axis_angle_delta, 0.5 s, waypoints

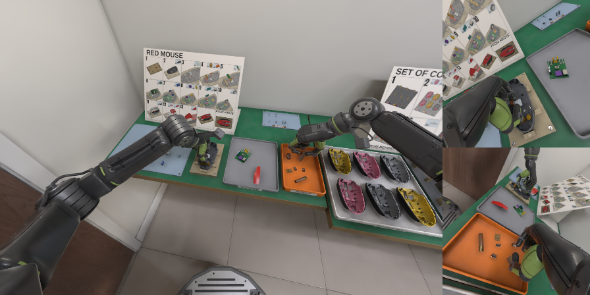R 497 -285 44, 0 -1 -100, 28 96 -1, 6, tips 17 32 107, 18 62 108, 6 44 74, -10 40 66, -22 39 60. L 514 52 17, -12 -13 -98, -98 16 10, 1, tips 17 -35 106, 18 -58 108, 7 -44 67, -10 -42 59, -21 -40 54. Base. Head 0 48. Camera 102 -2 523, 67 0 -74, 0 -100 0

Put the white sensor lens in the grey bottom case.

right gripper: 0.5; thumb: 0.0 0.0 0.0; index: 0.0 -0.1 0.0; middle: 0.0 0.0 0.0; ring: 0.0 0.0 0.0; little: 0.0 0.0 0.0
left position: 0.1 -0.1 -0.8; rotation: 0.11 0.11 0.99 0.5; gripper: 0.0; thumb: 0.0 -0.3 -0.2; index: 0.1 0.2 -0.1; middle: 0.0 0.0 0.0; ring: 0.0 0.0 0.0; little: 0.0 0.0 0.0
base: 0.0 0.0 0.0
head: -0.2 -0.1
